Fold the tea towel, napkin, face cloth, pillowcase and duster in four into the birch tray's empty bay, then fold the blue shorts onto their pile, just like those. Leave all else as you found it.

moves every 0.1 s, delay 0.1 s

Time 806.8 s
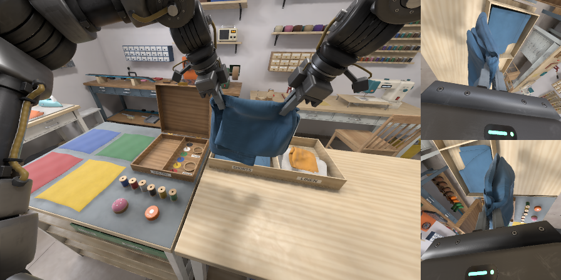C535 R555548346479589542478537410008e608498270 L512548357538588527522463590007e429499316

hold
hold
hold
hold
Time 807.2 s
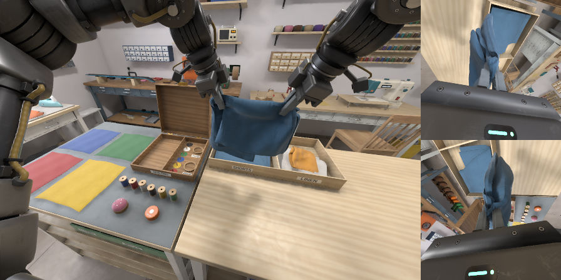C535 R555548346479589542478537410008e608498270 L512548357538588527522463590007e429499316

hold
hold
hold
hold
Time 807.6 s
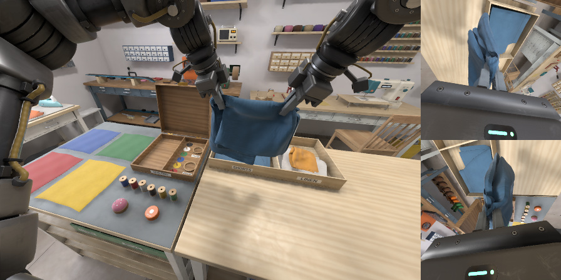C535 R555548346479589542478537410008e608498270 L512548357538588527522463590007e429499316

hold
hold
hold
hold
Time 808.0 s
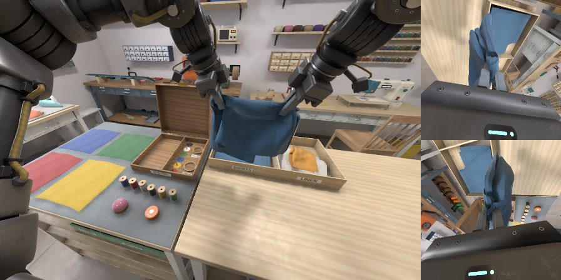C535 R555548346479589542478537410008e608498270 L512548357538588527522463590007e429499316

hold
hold
hold
hold
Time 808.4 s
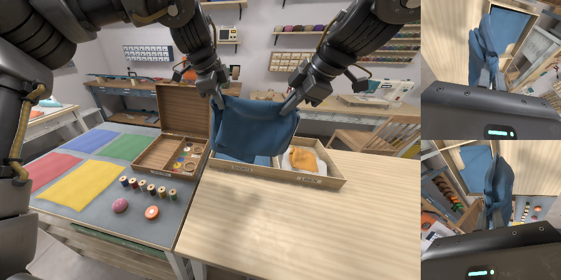C535 R555548346479589542478537410008e608498270 L512548357538588527522463590007e429499316

hold
hold
hold
hold
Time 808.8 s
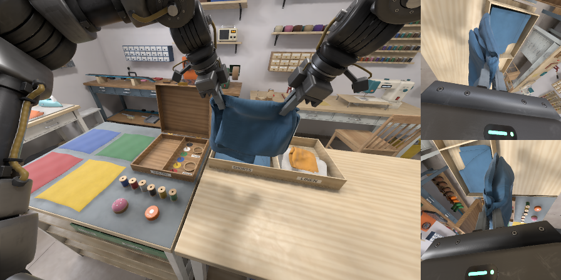C535 R555548346479589542478537410008e608498270 L512548357538588527522463590007e429499316

hold
R502501509502500500500e502498505 L502501510502500499500e500498505
R504503520504500499500 L504503520504500499500
R506505527506500499500 L505505527506501499500
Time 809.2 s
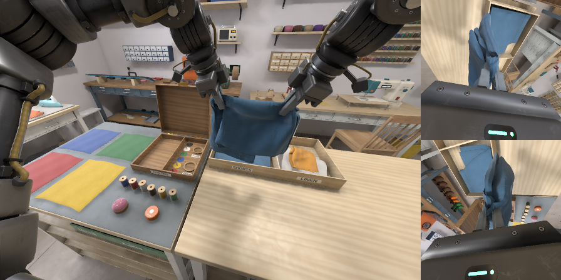C535 R555548347479588542478538410008e608499270 L512548358538588528522462590007e429500317

R506507528506500499500 L505507527506501499500
R506505526506501499500 L506504526506501498500
R506504525506501499500 L506504525506500498500
R506504524507500499500 L505504525507500499500
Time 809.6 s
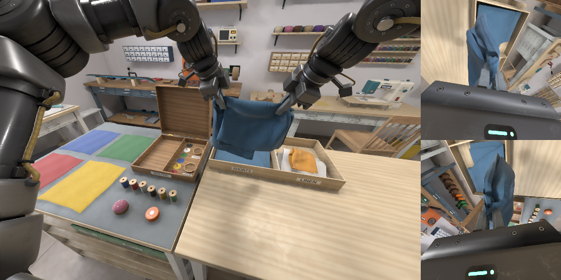C535 R558552359481585549478546414008e607503275 L515552370541585534521455586007e431504320

R506505525507500499500 L505504525507500499500
R506504526506500499500 L505504526506500499500
R506504526506501498500 L506504526506501498500
R505504526506501498500 L505505526506501498500
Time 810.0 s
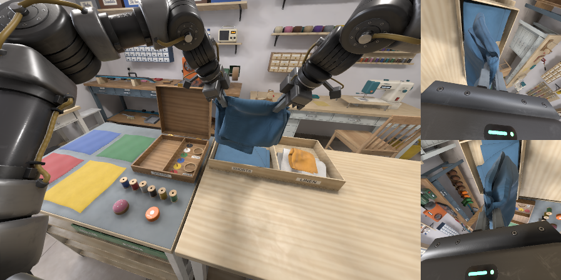C535 R560554368482581555479552417008e606506278 L517554379542581541521448583007e433506322

R505505525506500499500 L505504525507500498500
R505504526506500499500e496507508 L505504525507500498500
R507504526507500499500e496507508 L506504526506500499500
R506507525507500499500e496509509 L506506525506500499500
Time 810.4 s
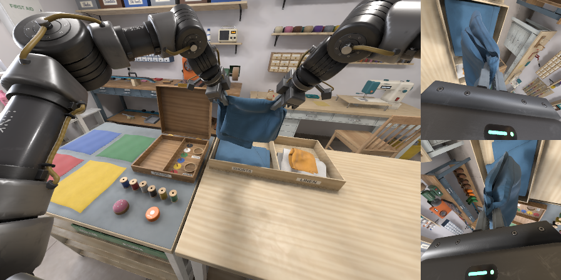C535 R563556378484577561480558421008e605509282 L519556389544577547520441578007e436510325

R506509524506501499500 L505508525507500499500
R506509524506501498500 L506510525507500498500
R506510525507501498500 L505510525507500498500e506510507
R505510525507500498500 L505510524507500499500
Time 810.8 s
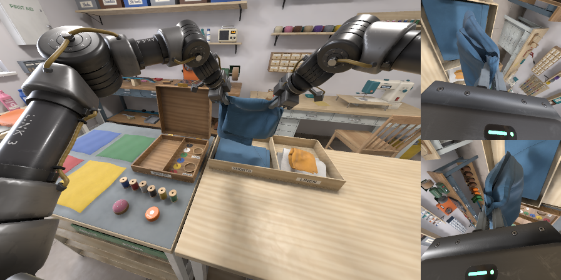C535 R565559389486572567481565426008e602513286 L522559400545572553519435573007e440515328

R506510525507500498500 L506509524507500499500
R506509524506500498500 L507510524506500498500
R507510524506501499500 L506509525507500498500
R506510525507501499500 L505510525507499499500
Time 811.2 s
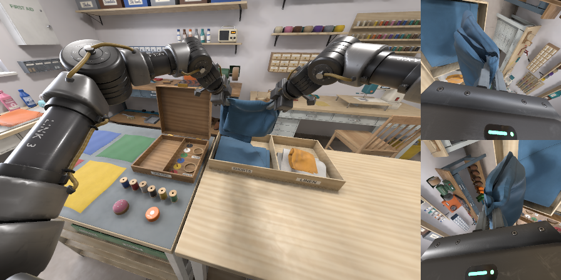C535 R568564399488567573483571432008e601519291 L524564409546567558517429568007e443520330

R505510525507500498500 L505510525507499499500
R506510524507500498500 L506509524507500499500
R507509524507501498500 L506509524507500498500
R506510524506501498500 L506509524507500498500
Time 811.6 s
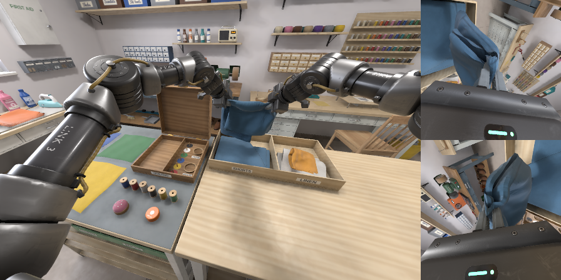C535 R570568409489561579485577438008e598526295 L527568420547561564516423562007e448526333

R505509523506500498500 L505509523506500499500
R503505515 L502506515504500499500
L502501506
R501498499
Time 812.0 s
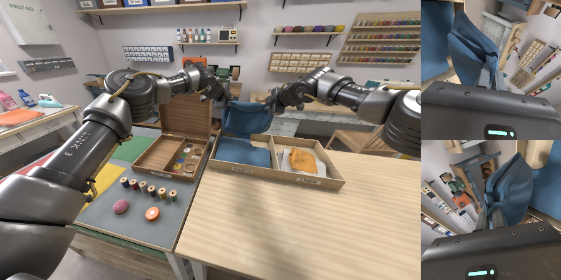C535 R572572417491556582486581443008e594532299 L529572428548556568515419556007e453533334

hold
hold
L499500500
hold
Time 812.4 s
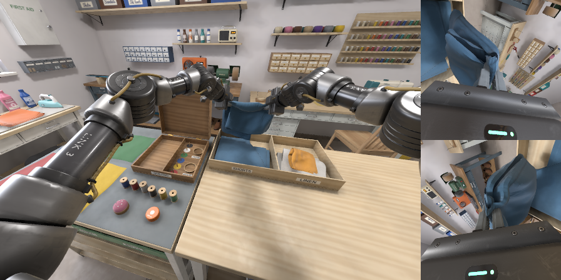C535 R572572418491555583486582444008e594533299 L529572429548555568514418556007e453533335

hold
hold
hold
hold
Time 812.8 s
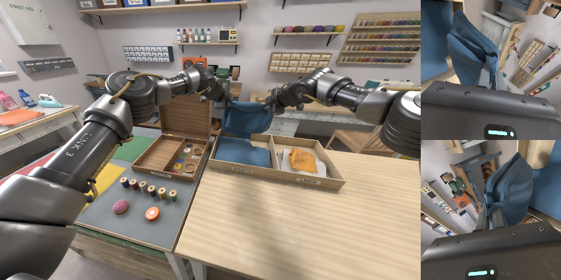C535 R572572417491555583486582444008e594533299 L529572429548555568514418556007e453533335

hold
R500499500
hold
hold
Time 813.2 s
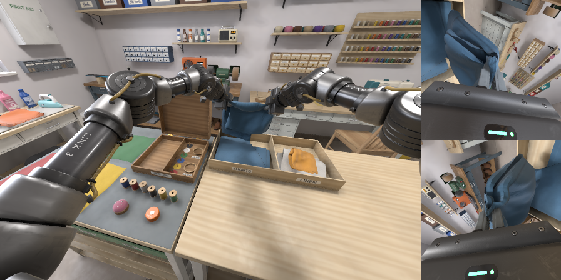C535 R572572417491555583486582444008e594533299 L529572429548555568514418556007e453533335

hold
hold
hold
hold
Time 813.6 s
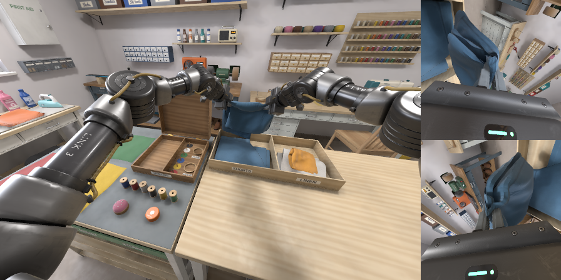C535 R572572418491555583486582444008e594533299 L529572429548555568514418556007e453533335

hold
hold
hold
hold
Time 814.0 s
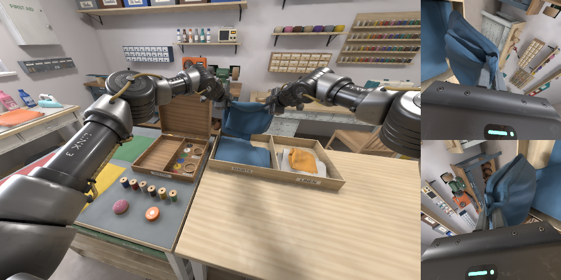C535 R572572418491555583486582444008e594533299 L529572429548555568514418556007e453533335

hold
hold
hold
hold
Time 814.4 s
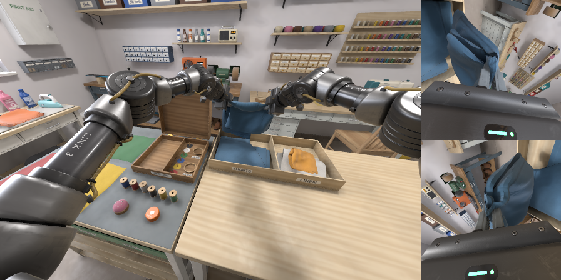C535 R572572418491555583486582444008e594533299 L529572429548555568514418556007e453533335

hold
hold
hold
hold
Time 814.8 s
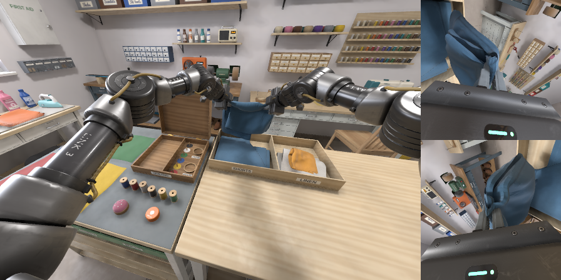C535 R572572418491555583486582444008e594533299 L529572429548555568514418556007e453533335

hold
hold
hold
hold
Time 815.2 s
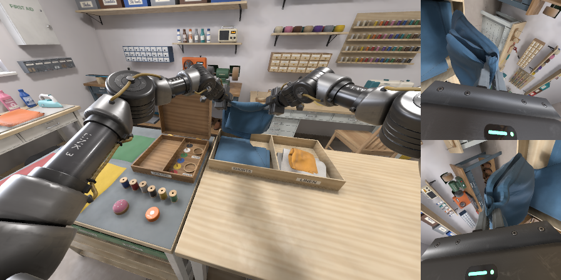C535 R572572418491555583486582444008e594533299 L529572429548555568514418556007e453533335

hold
hold
hold
hold
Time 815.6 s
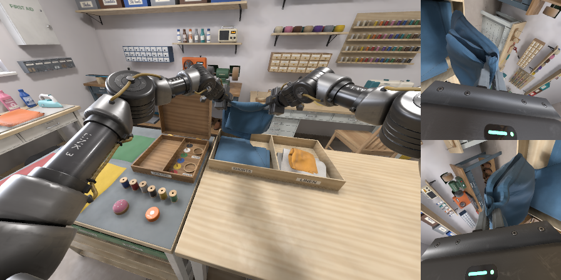C535 R572572418491555583486582444008e594533299 L529572429548555568514418556007e453533335

hold
hold
hold
hold
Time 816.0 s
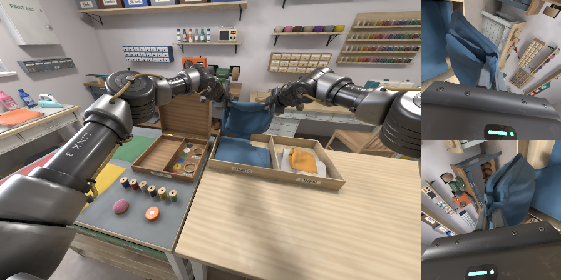C535 R572572418491555583486582444008e594533299 L529572429548555568514418556007e453533335

hold
hold
hold
hold
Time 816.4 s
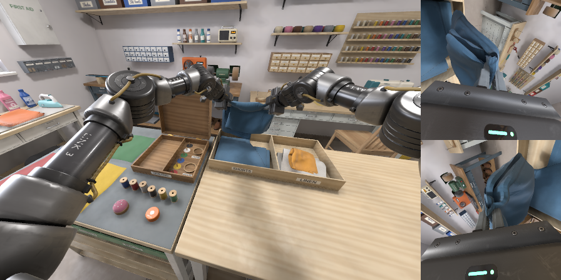C535 R572572418491555583486582444008e594533299 L529572429548555568514418556007e453533335

hold
hold
hold
hold
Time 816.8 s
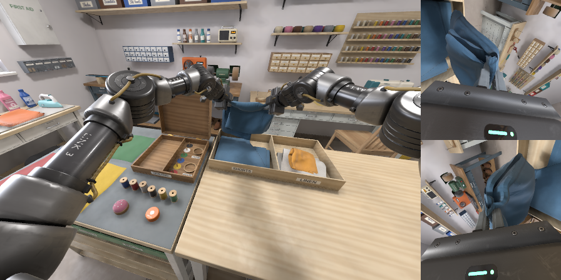C535 R572572418491555583486582444008e594533299 L529572429548555568514418556007e453533335

R500500503502500500500e501499502 L500503502501500500500e499499502
R501501506 L500507504502500500500
R501501509502500500500 L501510506
R500502509502500500500 L501512506502500499500
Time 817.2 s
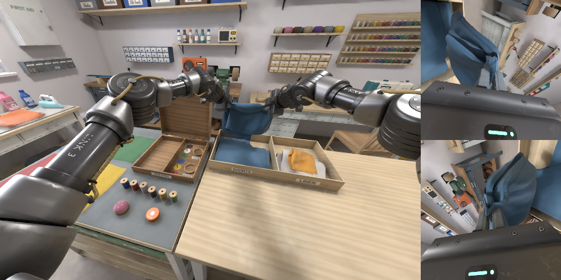C535 R573575419491554583486582445008e593535301 L529576430548554569514418555007e453536336

R500501509 L500509506503500499500
R501501507502501499500 L500509505
R500502505502501499500 L500509503502500500500
R500504502 L500509501502500500500
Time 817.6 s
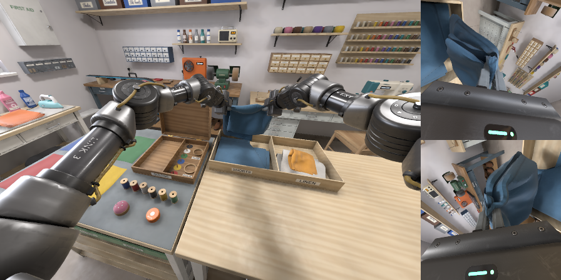C535 R573575422491553584486583446008e591537302 L529579432548553570514416553007e454539336

R501507501502500500500 L500509500
R501507500 L500510499
R500507500 L500510499501500500500
R500506500501500500500 L500509499502500499500
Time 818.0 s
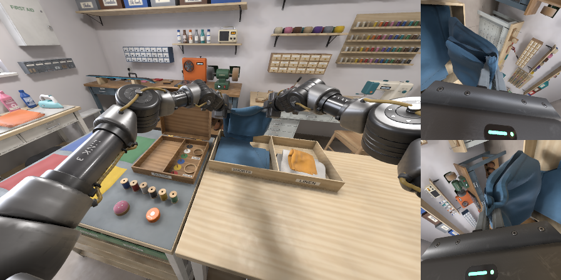C535 R573578423492551585487584448008e591540302 L529584432548552571514416552007e453542337

R499507497502500500500 L499509497
R498509494 L498510496502500500500
R498510491502500500500 L499510494502500500500
R499511491 L499510494
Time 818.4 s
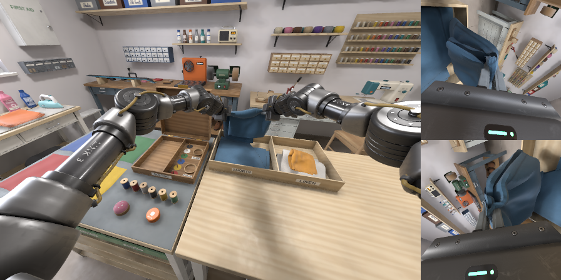C535 R573582422492550586487585449008e595541301 L529588431548550572513415551007e450545338

R499511491502500499500 L498509494
R498511492 L498510494502500500500
R497511491502500500500 L498510494
R498510491 L499510494502500499500
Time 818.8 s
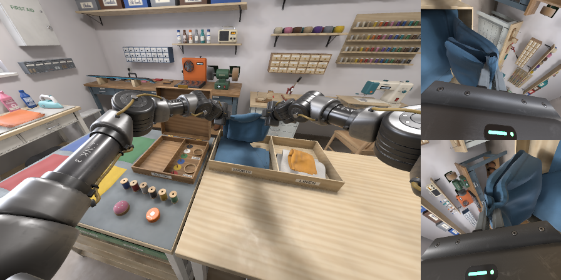C535 R572586419492549587488586451008e599542300 L528592429548549573513414549007e448546339

R498510491 L499509494
R498510491 L499509493
R498510491 L498507493
R498509491 L498507493
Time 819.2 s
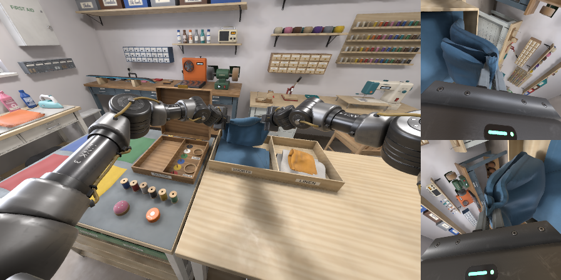C535 R571591415492548587487586451008e603544299 L528596427549547573512413548007e444548339

R498509491 L498507494
R498510491e505500498 L498508493e497499500
R498510491 L498508493e497499500
R498509491 L498508493e496501500
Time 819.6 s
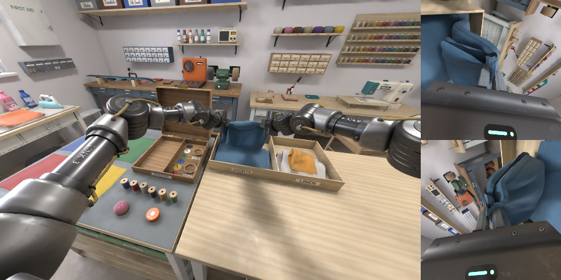C535 R570595412492548587487586451008e605545298 L527599424549547573512413548007e443549339

R497509491 L498507494e495504501
R498510491 L498508494
R498510491 L499508493
R498510491 L499508493
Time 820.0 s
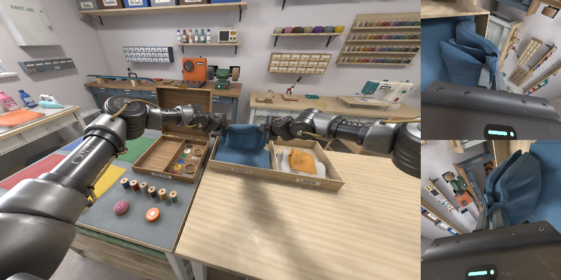C535 R569598409492548587487587451008e607545297 L526602422549547573512413548007e441549340

R499505495 L499505496
L499502498
hold
hold
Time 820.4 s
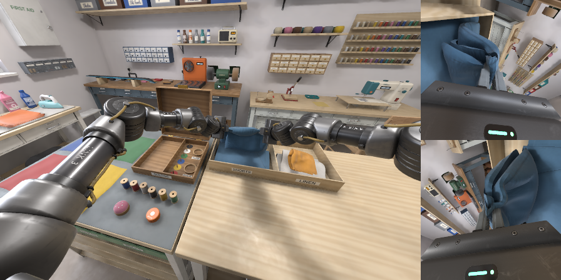C535 R569601407492548587487586451008e608547297 L526605420549547573512413548007e440551340

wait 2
L500499500
R500500500 L500499502
R500500501
L500500501
hold
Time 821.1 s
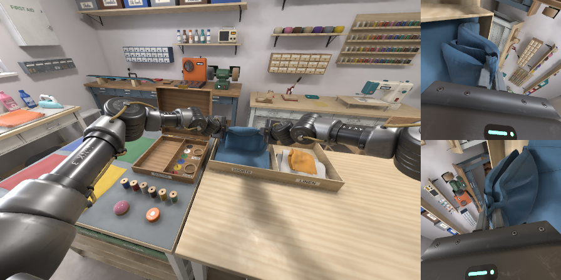C535 R569601407492548587487586451008e608547297 L526605421549547573512413548007e440551340

hold
hold
R499502495499499500500 L499502495499500501500
R498506490497500500500 L498505491497500501500
R498508487496500501500e503495499 L497506489495500501500
